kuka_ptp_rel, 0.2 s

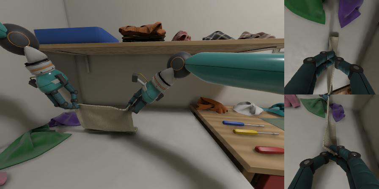R joints 68 33 -56 85 75 -50 52, 548 67 921, 27 66 -70, 94 -3 33, 0, tips 0 -3 144, 12 3 147, -12 0 146. L joints 111 72 -124 98 -74 34 34, 541 300 931, 34 -17 -93, 94 -3 35, 0, tips 0 4 145, 12 0 145, -12 -2 147. Torso joints 485. Base. Head 3 17. Camera 201 5 1087, 95 5 -30, 5 -100 0

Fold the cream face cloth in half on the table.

R: PTP_REL {A1 -1.15, A2 0.42, A3 -0.58, A4 2.22, A5 -2.08, A6 0.67, A7 1.87}
L: PTP_REL {A1 -0.74, A2 1.31, A3 -0.02, A4 2.63, A5 -3.94, A6 -1.07, A7 3.16}
SET_torso({t1 -0.9})
